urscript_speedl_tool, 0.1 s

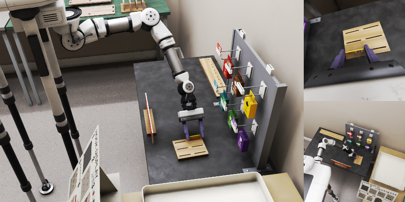R 148 1009 1005, 13 70 -70, -98 1 -18, 58. Base. Camera 1769, -3 62 78, 100 5 0

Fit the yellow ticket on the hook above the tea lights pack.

speedl(in_tool([0.000, 0.000, 0.000, 0.00, 0.00, 0.00]), a=5)
rq_move(137)
set_base([0.000, 0.000, 0.00])
